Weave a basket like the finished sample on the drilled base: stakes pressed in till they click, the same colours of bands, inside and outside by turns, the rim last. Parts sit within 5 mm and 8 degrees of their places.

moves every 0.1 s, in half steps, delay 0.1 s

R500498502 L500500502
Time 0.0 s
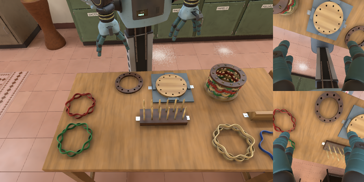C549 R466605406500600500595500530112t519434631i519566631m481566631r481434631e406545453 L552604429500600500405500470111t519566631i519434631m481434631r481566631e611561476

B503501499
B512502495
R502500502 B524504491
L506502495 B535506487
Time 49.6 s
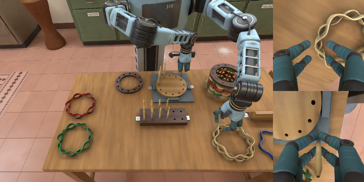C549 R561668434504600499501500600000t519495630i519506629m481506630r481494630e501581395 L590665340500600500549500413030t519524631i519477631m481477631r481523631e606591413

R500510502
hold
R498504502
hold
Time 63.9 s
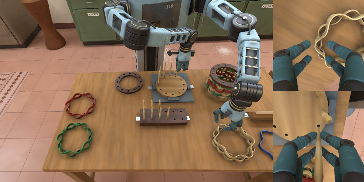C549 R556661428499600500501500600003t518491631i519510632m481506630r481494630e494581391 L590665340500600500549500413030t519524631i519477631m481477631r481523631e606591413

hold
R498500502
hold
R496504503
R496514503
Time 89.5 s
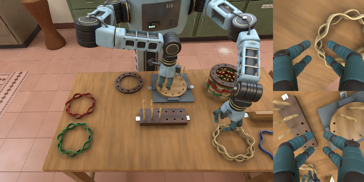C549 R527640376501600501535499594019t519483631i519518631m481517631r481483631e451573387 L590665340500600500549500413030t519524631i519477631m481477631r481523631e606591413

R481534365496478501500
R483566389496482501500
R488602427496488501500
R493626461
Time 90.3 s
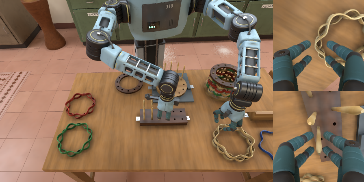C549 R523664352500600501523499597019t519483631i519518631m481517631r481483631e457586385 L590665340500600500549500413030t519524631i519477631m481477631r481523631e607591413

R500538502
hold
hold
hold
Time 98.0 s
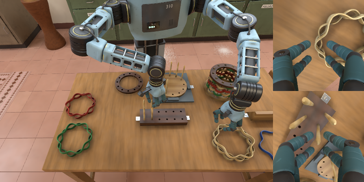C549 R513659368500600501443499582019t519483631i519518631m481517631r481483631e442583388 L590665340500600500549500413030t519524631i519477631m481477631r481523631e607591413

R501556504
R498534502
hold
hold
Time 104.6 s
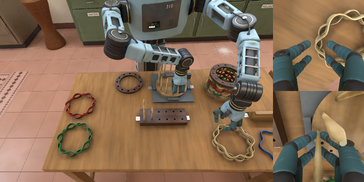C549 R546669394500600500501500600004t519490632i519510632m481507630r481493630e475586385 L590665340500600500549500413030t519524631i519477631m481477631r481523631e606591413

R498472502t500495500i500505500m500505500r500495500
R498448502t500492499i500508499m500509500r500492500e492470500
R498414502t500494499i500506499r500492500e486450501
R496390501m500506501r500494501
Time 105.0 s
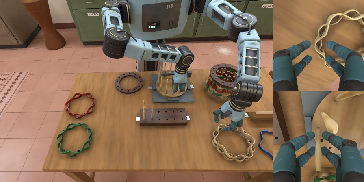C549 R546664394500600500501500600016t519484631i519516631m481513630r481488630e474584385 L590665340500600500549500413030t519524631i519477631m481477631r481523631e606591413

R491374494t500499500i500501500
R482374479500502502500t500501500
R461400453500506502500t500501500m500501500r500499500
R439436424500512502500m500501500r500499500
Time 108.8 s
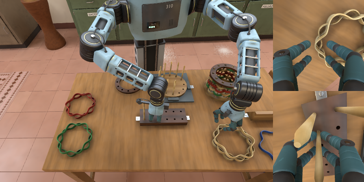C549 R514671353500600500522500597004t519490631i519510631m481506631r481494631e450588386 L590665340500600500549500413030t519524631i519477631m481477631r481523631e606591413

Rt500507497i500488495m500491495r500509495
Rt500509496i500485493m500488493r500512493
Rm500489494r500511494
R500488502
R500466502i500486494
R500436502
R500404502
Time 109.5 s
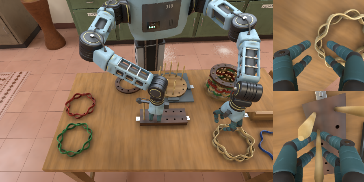C549 R514668353500600500522500597003t519490631i519510631m481506630r481494630e450587386 L590665340500600500549500413030t519524631i519477631m481477631r481523631e606591413

R499382504
R501364504
R504358509
R516358517
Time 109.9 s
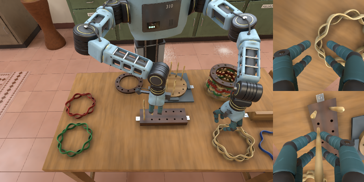C549 R514647353501600500522500597003t519490631i519510631m481506630r481494630e446578387 L590665340500600500549500413030t519524631i519477631m481477631r481523631e606591413

R534380538500496502500
R559416564500490502500e536456499
R582450588500486502500e550464497
R595476602502484500500
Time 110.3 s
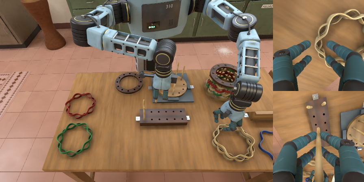C549 R520633359500600499520501598003t519490631i519510631m481506630r481494630e448572388 L590665340500600500549500413030t519524631i519477631m481477631r481523631e606591413

R600490607502484500500
R602496609502486500500
R602500609502484500500
R602500611500484500500
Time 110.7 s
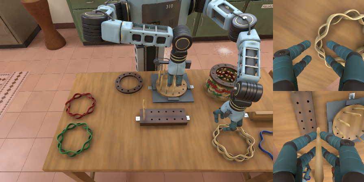C549 R537631377500600500510500599003t519490631i519510631m481506630r481494630e462568387 L590665340500600500549500413030t519524631i519477631m481477631r481523631e606591413

R598510608500484500500
R593530603500486498500
R572562582502488498500
R547598554
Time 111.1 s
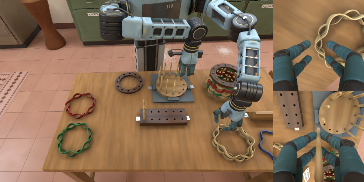C549 R551633391499600499503501600003t519490631i519510631m481506630r481494630e474568387 L590665340500600500549500413030t519524631i519477631m481477631r481523631e606591413

R524622530
R508630513
R501618506
R496596503
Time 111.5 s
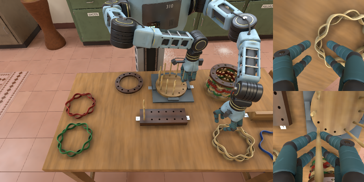C549 R556651396499600500501500600003t519490631i519510631m481506630r481494630e482576387 L590665340500600500549500413030t519524631i519477631m481477631r481523631e606591413

R496566503
hold
hold
hold
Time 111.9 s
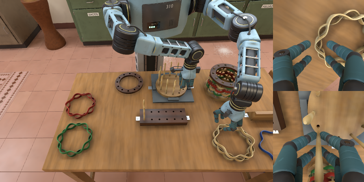C549 R556662396500600500501500600003t519490631i519510631m481506630r481494630e484582387 L590665340500600500549500413030t519524631i519477631m481477631r481523631e606591413

hold
R498500500
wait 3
R496498501
hold
hold
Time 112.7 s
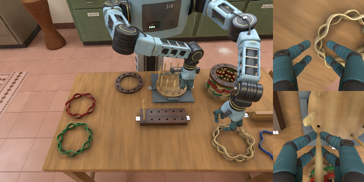C549 R556662396500600500501500600003t519490631i519510631m481506630r481494630e484582387 L590665340500600500549500413030t519524631i519477631m481477631r481523631e606591413

hold
R498510502
R496518503
R496524503
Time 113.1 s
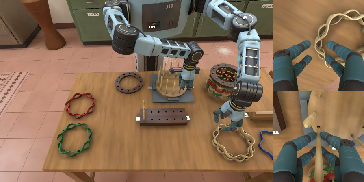C549 R555663396500600500501500600003t519490631i519510631m481506630r481494630e483582387 L590665340500600500549500413030t519524631i519477631m481477631r481523631e606591413

R496522503
R498522502
R498524502
R498524502
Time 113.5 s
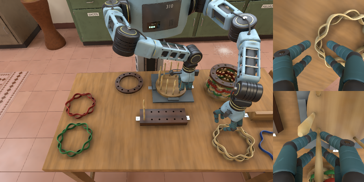C549 R555667396500600500501500600003t519491631i519510631m481506630r481494630e484585387 L590665340500600500549500413030t519524631i519477631m481477631r481523631e606591413

R498524502
hold
R498516500
hold
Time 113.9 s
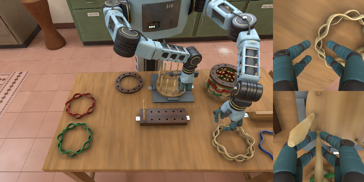C549 R555669396500600500501500600003t519491631i519509631m481506630r481494630e485586387 L590665340500600500549500413030t519524631i519477631m481477631r481523631e606591413

hold
R496504503t500506497i500489495m500492496r500508496
R496502503t500502499i500496499m500497499r500503499
R498498500t500499500i500501500m500501500r500499500
R498490500t500497500i500504500m500503500r500497500
R498470500t500495500i500505500m500505500r500495500
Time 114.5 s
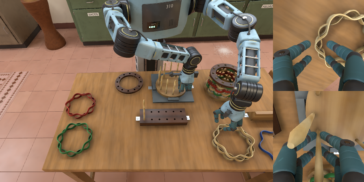C549 R555669396500600500501500600004t519489631i519510632m481507631r481493630e485586387 L590665340500600500549500413030t519524631i519477631m481477631r481523631e606591413

R498444502t500492500i500508499m500509500r500491500
R498408502t500495500i500505499
R494382501i500503500m500506501r500494501
R485368495500496500500m500504500
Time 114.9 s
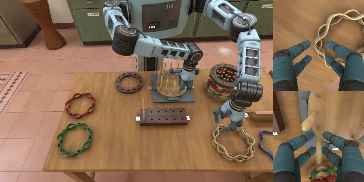C549 R555662396500600500501500600018t519482631i519517631m481514631r481486630e483582387 L590665340500600500549500413030t519524631i519477631m481477631r481523631e606591413

R464374484500490500500
R433406466500478502500r500499500
R401444448500466502500r500499500e401470494
R378474436500458502500
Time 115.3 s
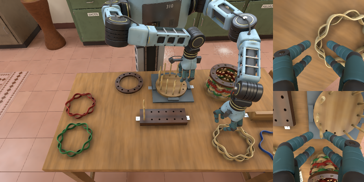C549 R549642393501600500494500600019t519482631i519518631m481518631r481483631e472572386 L590665340500600500549500413030t519524631i519477631m481477631r481523631e606591413

R367492430500456502500
R362498428500454502500
R362500428500454502500
R362502428500452502500
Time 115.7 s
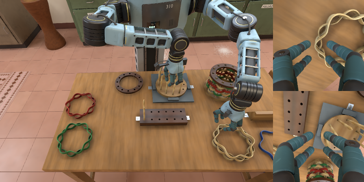C549 R529640382501600500471500596019t519482631i519518631m481518631r481483631e451572387 L590665340500600500549500413030t519524631i519477631m481477631r481523631e606591413

R365510430500454502500
R381536439500460502500
R403568451498468502500
R437602469498478502500
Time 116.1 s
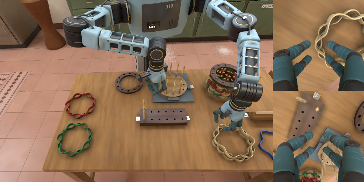C549 R511641372501600500451500587019t519482631i519518631m481518631r481483631e438575391 L590665340500600500549500413030t519524631i519477631m481477631r481523631e606591413

R466624484e495546497
R485624497
R494610501
R499584504
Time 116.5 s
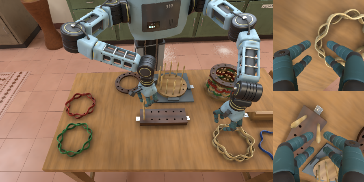C549 R504658367500600500444500583019t519482631i519518631m481518631r481483631e434582392 L590665340500600500549500413030t519524631i519477631m481477631r481523631e606591413

R499560504
R499536504
hold
hold
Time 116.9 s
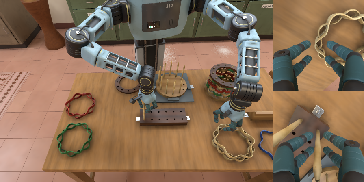C549 R503670368500600500443500582019t519482631i519518631m481518631r481483631e436586391 L590665340500600500549500413030t519524631i519477631m481477631r481523631e606591413

hold
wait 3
R502500502
hold
hold
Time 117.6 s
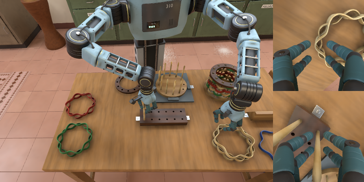C549 R503671368500600500443500582019t519482631i519518631m481518631r481483631e436587391 L590665340500600500549500413030t519524631i519477631m481477631r481523631e606591413

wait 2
Rt500504501i500494500m500496501r500505500
hold
Rt500504500m500496500r500505500
Rt500506500i500494500m500494500r500505500
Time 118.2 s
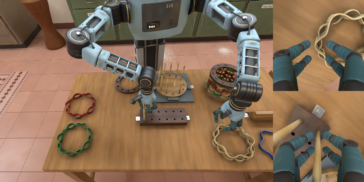C549 R504671368500600500443500582013t519485631i519514631m481516631r481485631e436587391 L590665340500600500549500413030t519524631i519477631m481477631r481523631e606591413

Rt500506500i500494500m500494500r500505500
Rt500505500i500494500r500505500
Rt500500499i500499500m500494500r500505500
Rt500502499i500497499m500496500
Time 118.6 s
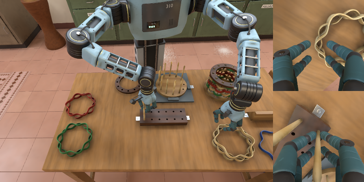C549 R504670368500600500443500582005t519489632i519510632m481510631r481491631e436587391 L590665340500600500549500413030t519524631i519477631m481477631r481523631e606591413

Rt500506498i500492497m500495498r500504498
Rt500510497i500487494m500491495r500509495
Rt500511495i500484492m500488493r500512493
Rm500489494r500511494
R498488502i500485493
R501468504t500510496m500490495
R500438502
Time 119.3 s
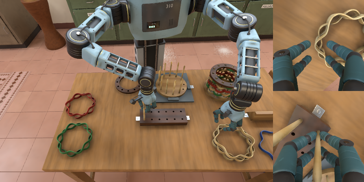C549 R504670368500600500443500582002t519490631i519509632m481506630r481494630e436587391 L590665340500600500549500413030t519524631i519477631m481477631r481523631e606591413

R500408502
R498384502
R500368502
R505362507e492442512
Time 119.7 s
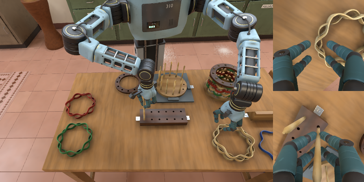C549 R504658368500600499443501582002t519490631i519509632m481506630r481494630e434582392 L590665340500600500549500413030t519524631i519477631m481477631r481523631e606591413

R514362512502502500500
R537380526502508500500
R569412544502520502500
R597446559502530502500
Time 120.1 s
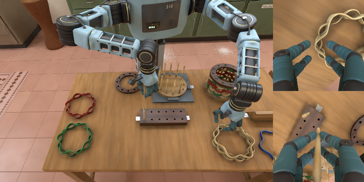C549 R505638369501600499444501583002t519490631i519509632m481506630r481494630e433573394 L590665340500600500549500413030t519524631i519477631m481477631r481523631e606591413

R615472570502536502500
R622488575500538500500
R623496579500538500500
R623498579500538498500e619480486
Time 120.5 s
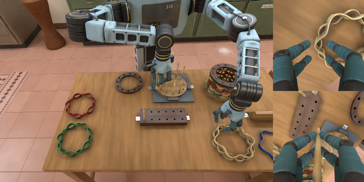C549 R522631378499600500459500591002t519490631i519509632m481506630r481494630e446569389 L590665340500600500549500413030t519524631i519477631m481477631r481523631e606591413

R625500580500538498500
R625500578502538498500
R625500578500538498500
R620512575500536498500
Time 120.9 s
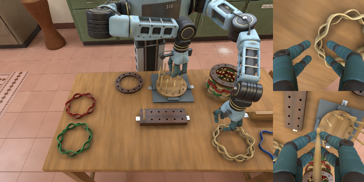C549 R541631390499600500479500598002t519490631i519509632m481506630r481494630e466566388 L590665340500600500549500413030t519524631i519477631m481477631r481523631e606591413

R611534571500534498500
R586568557500526498500
R554600537
R526622520499508496500
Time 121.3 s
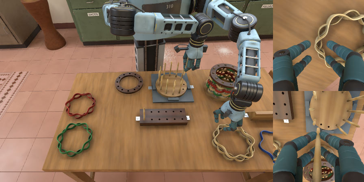C549 R560637402498600500499500600002t519490631i519509632m481506630r481494630e488569391 L590665340500600500549500413030t519524631i519477631m481477631r481523631e606591413

R508630509
R501616504
R498592500
R498564500
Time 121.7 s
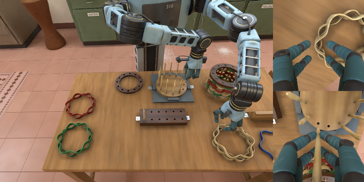C549 R563654403499600500501500600002t519490631i519509632m481506630r481494630e491576391 L590665340500600500549500413030t519524631i519477631m481477631r481523631e606591413

hold
R496516501
hold
hold
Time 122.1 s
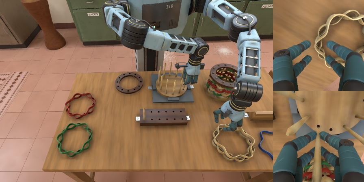C549 R563662403500600500501500600002t519490631i519509632m481506630r481494630e492580391 L590665340500600500549500413030t519524631i519477631m481477631r481523631e606591413

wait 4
R496498503
hold
hold
hold
R496508501
R496518501
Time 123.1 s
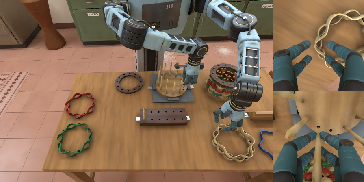C549 R562662403500600500501500600002t519490631i519509632m481506630r481494630e492580390 L590665340500600500549500413030t519524631i519477631m481477631r481523631e606591413

R496524501
R496522503
R498522500
R498524500
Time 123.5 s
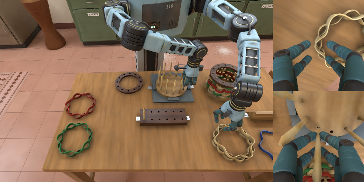C549 R562665403500600500501500600002t519490631i519509632m481506630r481494630e492581390 L590665340500600500549500413030t519524631i519477631m481477631r481523631e606591413

R498524502
R498524502
R498520502
hold
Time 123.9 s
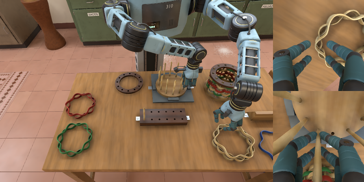C549 R562668403500600500501500600002t519490631i519509632m481506630r481494630e493583391 L590665341500600500549500413030t519524631i519477631m481477631r481523631e606591413

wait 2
R498504500t500507497i500488494m500492496r500508496
R498502500t500502499i500496498m500497499r500503499
R498498500t500499500i500501500m500501500r500499500
R498492502t500497500i500503500m500503500r500497500
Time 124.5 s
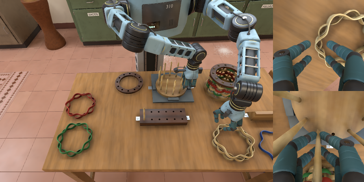C549 R562669403500600500501500600003t519490631i519510631m481506630r481494630e493583391 L590665340500600500549500413030t519524631i519477631m481477631r481523631e606591413

R496472503t500495500i500505500m500505500r500495500
R496448503t500492499i500509499m500509500r500491500
R498414502t500495500i500506500
R496388501r500494501
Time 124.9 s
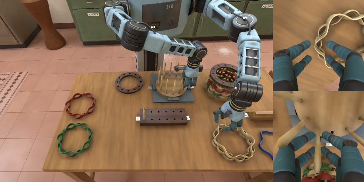C549 R562664403500600500501500600016t519483631i519516631m481513631r481488630e492581390 L590665340500600500549500413030t519524631i519477631m481477631r481523631e606591413

R489372494i500501500m500503501r500496501
R477372484
R450400461m500501500
R423436437
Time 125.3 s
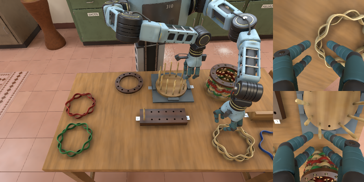C549 R559643400501600499501501600019t519482631i519518631m481517631r481483631e485570389 L590665340500600500549500413030t519524631i519477631m481477631r481523631e606591413

R401468419
R390488411
R387496407
R385500408
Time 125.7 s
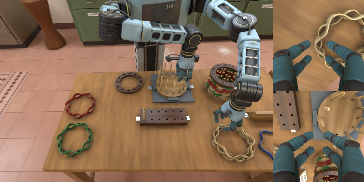C549 R546640389501600500501500600019t519482631i519518631m481517631r481483631e473569387 L590665340500600500549500413030t519524631i519477631m481477631r481523631e606591413

R385502408e399504503
R385502408e404504508
R385502408
R387502407
